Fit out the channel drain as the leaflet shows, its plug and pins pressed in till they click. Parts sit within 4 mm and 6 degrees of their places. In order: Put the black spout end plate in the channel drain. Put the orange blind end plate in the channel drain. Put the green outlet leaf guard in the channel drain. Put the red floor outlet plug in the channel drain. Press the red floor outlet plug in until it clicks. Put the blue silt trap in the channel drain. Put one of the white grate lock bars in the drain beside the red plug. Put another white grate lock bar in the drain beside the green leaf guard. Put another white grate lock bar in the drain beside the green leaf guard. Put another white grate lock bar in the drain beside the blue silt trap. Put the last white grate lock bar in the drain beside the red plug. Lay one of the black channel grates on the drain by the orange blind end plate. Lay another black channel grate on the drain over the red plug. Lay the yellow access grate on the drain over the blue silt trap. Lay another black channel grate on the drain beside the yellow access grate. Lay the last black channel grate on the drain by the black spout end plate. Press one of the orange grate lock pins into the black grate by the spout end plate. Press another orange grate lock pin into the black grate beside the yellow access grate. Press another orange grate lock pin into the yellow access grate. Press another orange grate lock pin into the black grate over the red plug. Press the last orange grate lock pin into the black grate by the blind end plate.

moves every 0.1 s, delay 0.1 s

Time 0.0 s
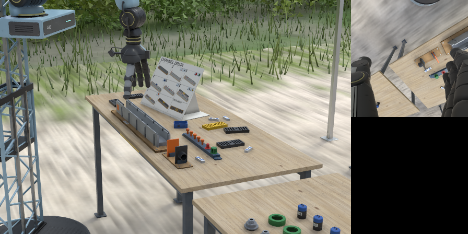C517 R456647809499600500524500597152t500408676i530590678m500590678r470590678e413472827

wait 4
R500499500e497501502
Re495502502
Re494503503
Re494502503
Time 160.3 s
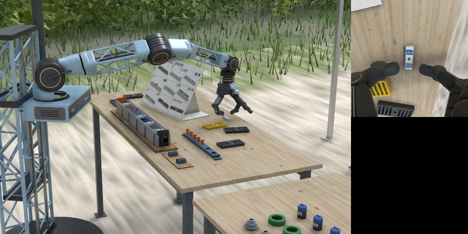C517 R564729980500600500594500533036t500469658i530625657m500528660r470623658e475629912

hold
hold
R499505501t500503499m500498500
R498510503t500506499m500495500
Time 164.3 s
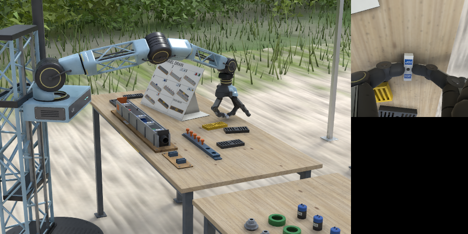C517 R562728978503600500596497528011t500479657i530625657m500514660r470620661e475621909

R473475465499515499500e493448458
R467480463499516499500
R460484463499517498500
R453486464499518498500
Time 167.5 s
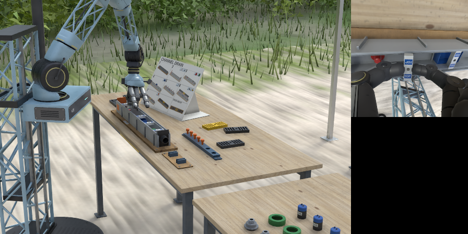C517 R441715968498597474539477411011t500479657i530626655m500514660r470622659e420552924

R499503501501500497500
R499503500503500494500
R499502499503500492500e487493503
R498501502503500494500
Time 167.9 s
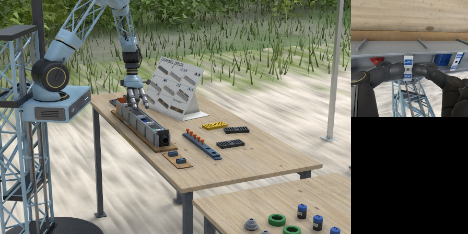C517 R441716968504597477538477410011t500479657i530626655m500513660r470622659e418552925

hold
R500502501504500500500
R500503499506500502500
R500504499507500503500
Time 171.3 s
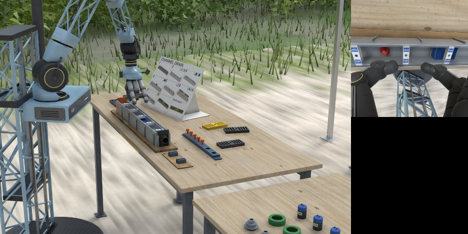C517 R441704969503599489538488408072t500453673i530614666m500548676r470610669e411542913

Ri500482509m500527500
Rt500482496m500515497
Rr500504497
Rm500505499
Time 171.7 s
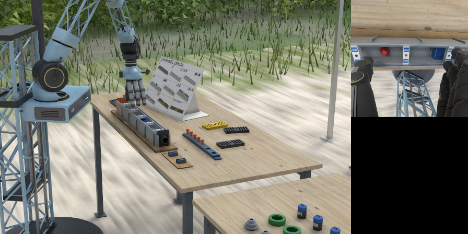C517 R441704969503599489538488408152t500409677i530591678m500587679r470590680e411542913

R501499498498500499500r500506496
R502498493491500496500r500506496
R502496489485500493500r500506496
R502495489483499492500r500506496e493505525
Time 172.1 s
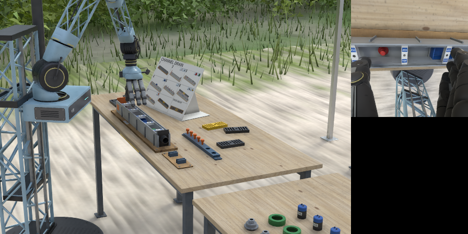C517 R442704966506598481537480409152t500407676i530591678m500591678r470590680e409543917

R503495490485499493500r500506496e496506520
R502497493491500496500r500506496
Rr500506496
Rr500506496
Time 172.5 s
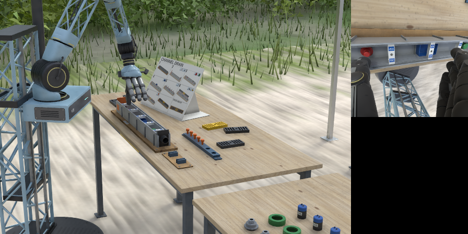C517 R443702963514593466536463414152t500407676i530591678m500590678r470590680e408544922

Rr500506496
Rr500506496
R500505500r500506496
R500510500500500499500r500506496
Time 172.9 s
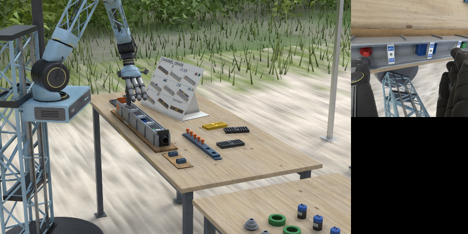C517 R443702963514593466536463414152t500407676i530591678m500590678r470590680e408544922

R500514500r500506496
R500513500r500506496
R500510499r500506496
R500507500500499500500r500507496
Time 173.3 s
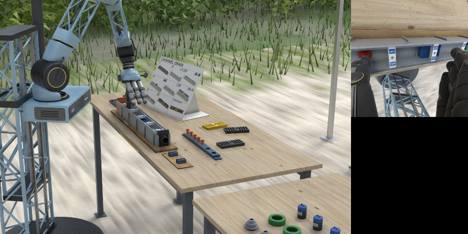C517 R443708963515593465535462414152t500407676i530591678m500590678r470589680e410547926

R500505501
R500505501
R500506501
R500507501
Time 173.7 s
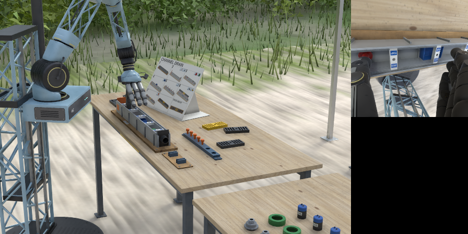C517 R443709964515593467536464414152t500408676i530591678m500590678r470590680e411548926

R500508501r500506496
R500508501r500506496
R499509500r500506496
R499509500t500497499r500506496
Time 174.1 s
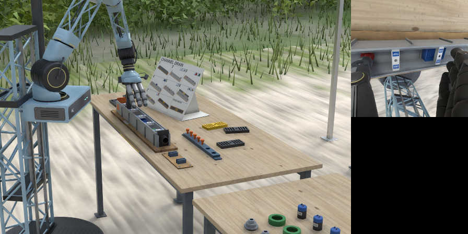C517 R443710964514594469537466413152t500410677i530591678m500590678r470590680e412548926

R500509499r500507496
R500509499t500495498
Rt500494498
hold
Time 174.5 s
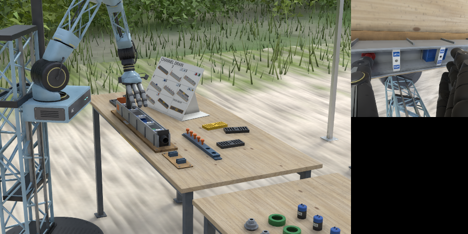C517 R443710964513595471537468413152t500410677i530591678m500590678r470590680e412548925

Rt500493497
R499509500
R499511500t500492496r500506496
R499513500t500491496r500506496
R500514500r500506496
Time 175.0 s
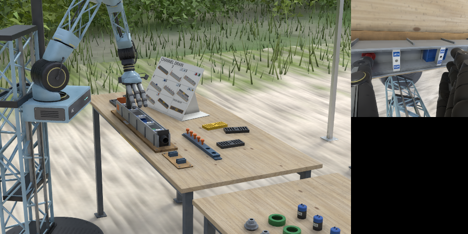C517 R443710965513595471537468413152t500411677i530591678m500590678r470590680e412548925

R500514500t500489495r500506496
R499514501r500507496
R499513501491501497500t500488494
R499509500t500487493
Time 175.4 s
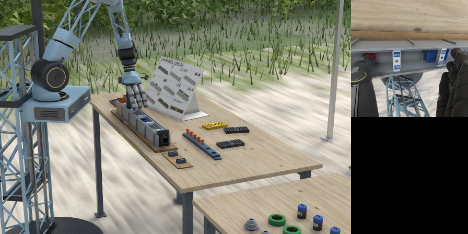C517 R443711965513595473538470412152t500411678i530591678m500590678r470589680e412548924

R499505500t500486493
R499501499t500486493
R499497499
R499494500t500488494
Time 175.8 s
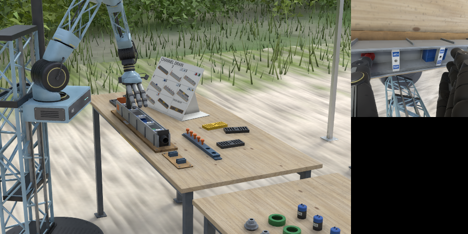C517 R443710964513595470537467413152t500408676i530591678m500590678r470590680e412548925

R499491499r500506496
R500488499t500502501r500506496
R500487499t500508504r500506496
R500488500t500509505r500506496e498495493
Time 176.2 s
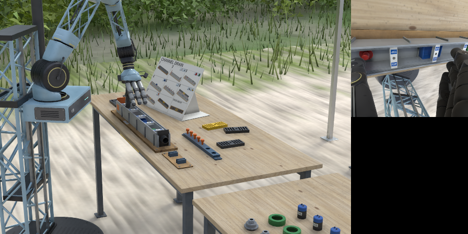C517 R443706964515593466536463414152t500397671i530591678m500590678r470590680e409547925

R500490499t500507504r500507496
hold
hold
hold
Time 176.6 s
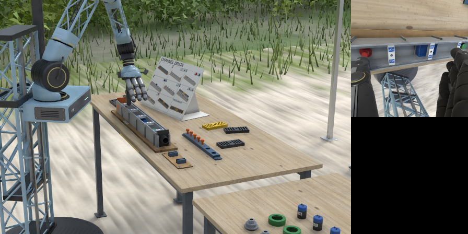C517 R443702963515593465536462415152t500406676i530591678m500590678r470590680e408545923

Rt500501500r500506496
R500499500t500502500i500499500m500499500r500500498
R500491500t500505500i500495500m500495500r500496498
R500482501t500507500i500492500m500492500r500492498
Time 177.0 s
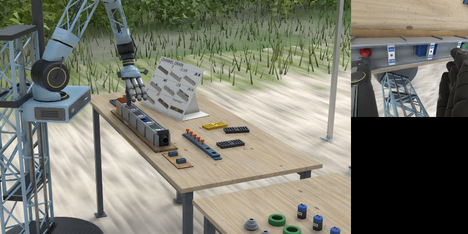C517 R443702963515592465536462415152t500408676i530590678m500590678r470590680e408545923

R499475512501500501500t500510500i500490500m500490500r500492498
R498475528503500501500t500510500i500490500m500490500r500492499
R497482546503501502500t500509499i500490500m500490500r500491499
R495490557504501502500t500507499i500489499m500490499r500490499
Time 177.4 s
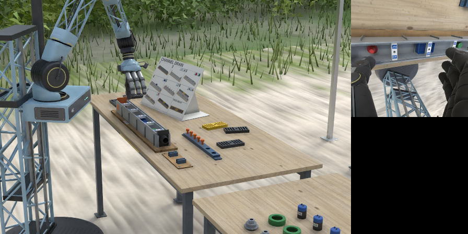C517 R442693971514594468536465414134t500420677i530577678m500577678r470578679e405543921

R495497563504501502500t500506499i500489499m500489499r500490499
R496499564505500501500t500506500i500489500m500489500r500490500e514519527
R495502564505500502500t500507500i500490500m500489500r500490500
R496504564505500502500t500508499i500489500m500489500r500489500
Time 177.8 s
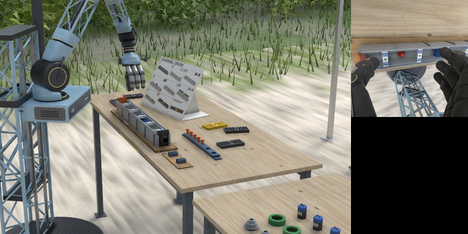C517 R440691996512595472536470412114t500427676i530564678m500564678r470565678e410550932

R495505564505501502500t500509500i500488500m500488500r500488500
R495505564505501501500t500509500i500494500m500495500r500495500
R496507564505501501500t500510500i500495500m500495500r500495500e510529532
R496508564505500502500t500510500r500496500
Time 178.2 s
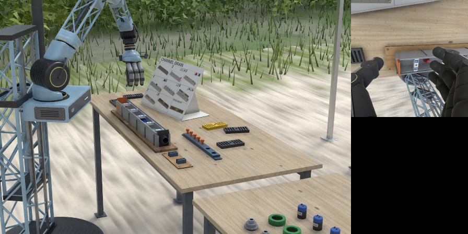C517 R438693999509597477536476410093t500436676i530553678m500553678r470554678e413561946

R496509564506500502500t500503500m500498500r500499500
R495509563506500501500t500513500i500491500m500491500r500491500
R495511563506500501500t500500499i500499500m500499500r500499500e502537534
R496513563505501501500t500503500e502542535
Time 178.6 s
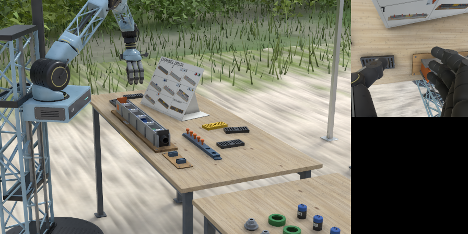C517 R436696999506598483536482408083t500443676i530550678m500550678r470551678e415571957

R496516562506501501500t500501500r500502500
R495518562506500501500t500502500
R496522560506500501500
R497527558505501501500
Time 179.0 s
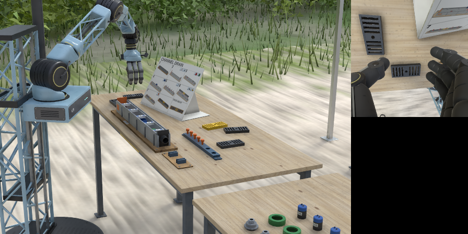C517 R433702999504599489535488407080t500446676i530550678m500550678r470550678e414589972

R497534550505501501500
R497540541506500501500
R499539525505500501500
R500533512e502526506
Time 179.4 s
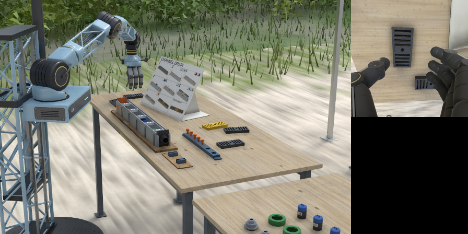C517 R432715999501600494535494406079t500447676i530550678m500550678r470550678e410613985

R500519503
R501508500502500500500
hold
hold
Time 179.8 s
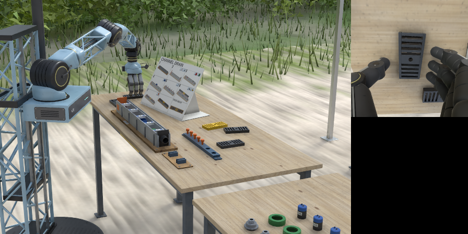C517 R432724999501600497535497406079t500447676i530550678m500550678r470550678e411620987

hold
R500504498t500503500i500497500m500497500r500497500
R500509497500500499500t500505500i500495500m500495500r500495500
R500512497t500505500
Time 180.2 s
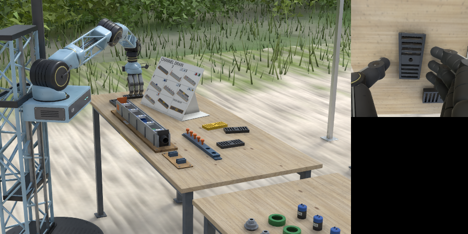C517 R432725999501600498535497406077t500448676i530549678m500549678r470549678e411620987

R500510498t500505500i500495500m500495500r500495500
R500507499t500505500i500495500m500495500r500495500
R500505499t500505500i500495500m500495500r500495500
Rt500505500i500495500m500495500r500495500
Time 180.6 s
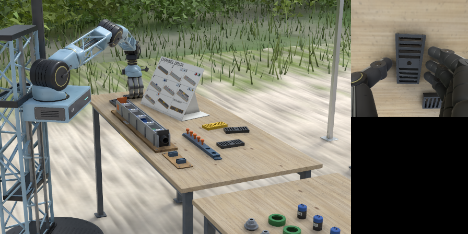C517 R432729999501600497535497406066t500453676i530543678m500543678r470543678e411621987

Rt500505500i500495500m500495500r500495500
Rt500505500i500495500m500495500r500495500
R500500500t500505500i500495500m500495500r500495500
Rt500505500i500495500m500495500r500495500
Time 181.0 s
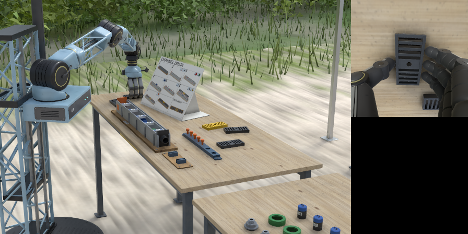C517 R432730999501600497535497406057t500458676i530538678m500538678r470538678e411621987

Rt500501500i500495500m500495500r500495500
Rt500503500i500499500m500499500r500499500
Rt500509498i500497499m500497499r500497499
Rt500515497i500495499m500495499r500495499
Rt500516496i500494498m500494498r500493498
Rt500516497i500492499m500492499r500492499
hold
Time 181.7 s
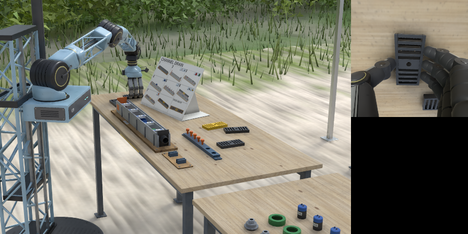C517 R432730999501600497535497406051t500461676i530535678m500535678r470535678e411621987

hold
R500486498500495500500m500492498r500492498
R500471493500490500500e507477490
R499459480501484500500e516456477
R499458466501479500500e521445467
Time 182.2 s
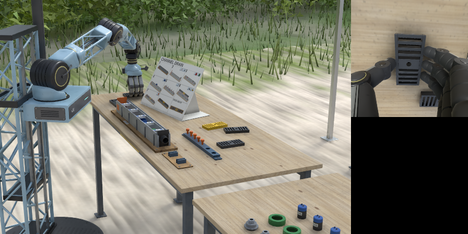C517 R432725999502600497541497409051t500461676i530535678m500535678r470535678e412617986

R498462454500475500500e522440459
R498469447500473501500
R497476441500473501500
R498479435500472501500
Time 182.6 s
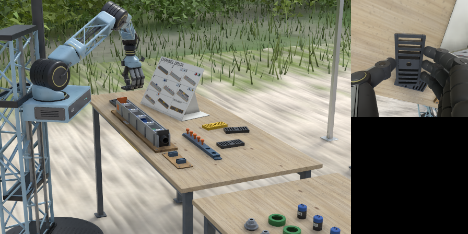C517 R431710999503600499568498427051t500461676i530535678m500535678r470535678e421594970

R497482431499470501500e518455446
R498485429499469501500e519461444
R498487429499469502500e517465444
R497489429499470501500e513468444
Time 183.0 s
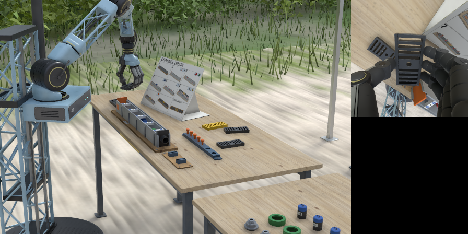C517 R431702999502600501594498465051t500461676i530535678m500535678r470535678e429570943

R497491429499470501500e511471445
R497494428499470501500e509475445
R498496429498470502500e508478446
R497502431498471502500e508484449
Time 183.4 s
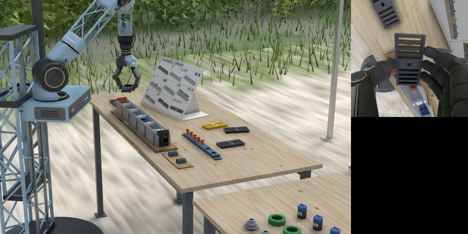C517 R430699999501600502600499501051t500461676i530535678m500535678r470535678e431561926

R498508443499475501500e508491460
R499517462499482501500
R499519482499490501500
R500513494499496501500
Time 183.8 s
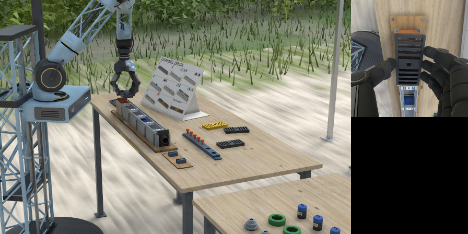C517 R429703997500600501593500537051t500461676i530535678m500535678r470535678e435558910

hold
hold
hold
hold
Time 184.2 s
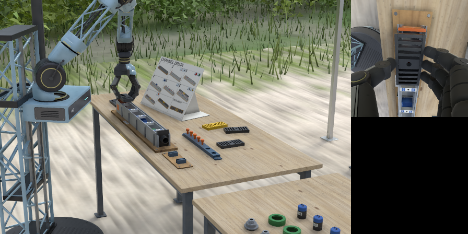C517 R429705997499600501592500538051t500461676i530535678m500535678r470535678e435558910

R501501500499500500500
R502503501499500501500
R502505501
R501505500
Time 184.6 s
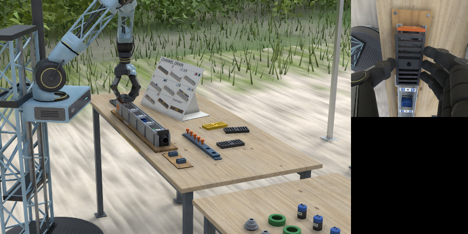C517 R429706997498600500592502538051t500461676i530535678m500535678r470535678e437559911

R500505499500500501500
R499505500
R500506499
R500505500
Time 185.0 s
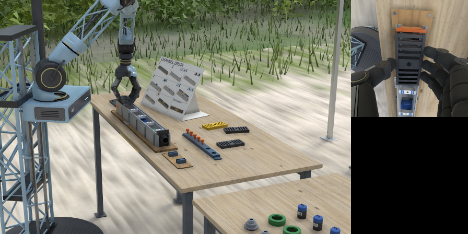C517 R429708997497600499592503538051t500461676i530535678m500535678r470535678e438561912

R500504500
R500503500
R501501500
R502500500
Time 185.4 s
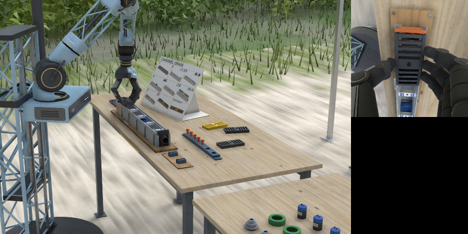C517 R429710997497600499592503538051t500461676i530535678m500535678r470535678e438561913

R502500500500500498500
R499501500501500497500
R498501500502500496500
R499501499502500497500
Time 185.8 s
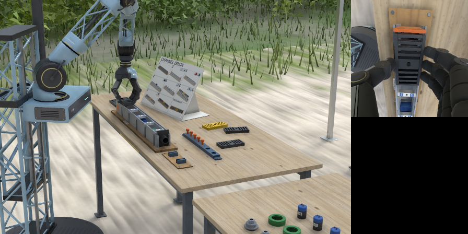C517 R430710997500600500592500538051t500461676i530535678m500535678r470535678e436560914

R499500499501500498500
hold
hold
hold
